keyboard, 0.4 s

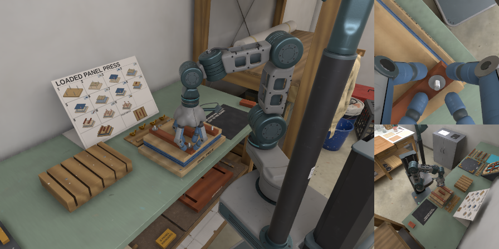R 20 561 756, 1 100 -1, -62 0 -78, 40, tips 0 -30 157, 30 0 157, 0 29 157, -30 0 157. Base. Camera 666, 1 54 84, 100 -2 0

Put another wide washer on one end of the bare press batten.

> a17 r33 w34 e7 x9 thumb 0 5 1 index -5 0 0 middle 0 -4 0 ring 5 0 0
